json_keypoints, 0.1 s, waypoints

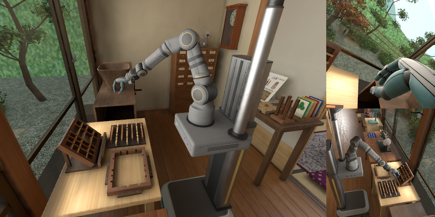R 499 -294 293, 31 -9 -95, 82 -48 31, 14, tips 13 26 105, 18 53 106, 4 52 105. Base. Camera 424 675 649, -20 -87 -45, -98 21 2
{"arm": {"points": [462.0, -282.4, 406.8, 484.6, -285.4, 287.7, 512.7, -301.9, 298.4], "thumb": [12.9, 25.7, 104.6], "index": [17.7, 53.0, 105.7], "middle": [3.5, 52.3, 105.5]}, "base": [0.0, 0.0, 0.000]}

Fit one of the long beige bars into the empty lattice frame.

{"arm": {"points": [452.1, -283.7, 367.8, 469.2, -286.6, 247.9, 498.8, -300.8, 257.3], "thumb": [12.7, 25.9, 104.6], "index": [17.7, 53.2, 105.7]}, "base": [0.6, 0.6, 0.000]}
